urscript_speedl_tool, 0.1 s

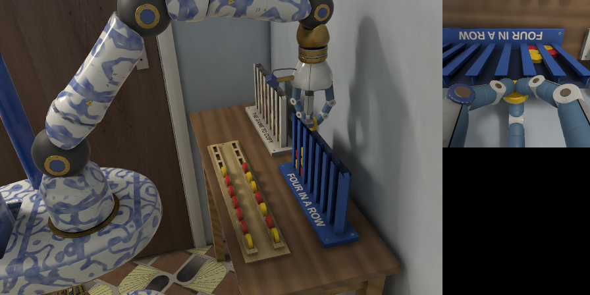R 166 456 787, 1 100 0, 31 0 95, 7, tips 0 -11 145, 8 3 144, -13 8 146. Base. Camera 1425, -5 54 84, 100 9 0

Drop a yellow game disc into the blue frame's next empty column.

speedl(in_tool([-0.002, 0.000, 0.005, 0.00, 0.00, 0.00]), a=5)
rq_move(254)
set_thumb([0.000, 0.000, 0.000])
set_index([0.000, 0.000, 0.000])
set_middle([0.000, 0.000, 0.000])
set_base([0.000, 0.000, 0.00])
